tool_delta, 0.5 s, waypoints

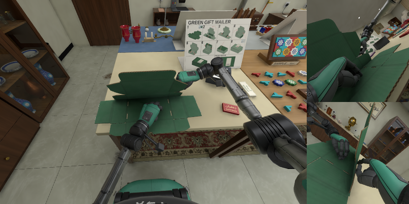R 127 439 434, -38 92 -3, -92 -38 -5, 0, tips 33 78 94, 30 110 121, 6 40 64, -10 37 59, -22 38 54. L 33 472 332, 32 69 65, -32 72 -61, 0, tips 13 -52 120, 22 -54 126, 3 -55 126, -13 -50 122, -27 -49 109. Base. Head -3 43. Camera 1282, 1 77 63, 100 -1 0

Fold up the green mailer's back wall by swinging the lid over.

R455466490495491519500t500499500i499500500m500500500r500500500l500500500 L493484484490505505500t502510504i499501500m500501499r500497499l499495500 B500500500 E501500
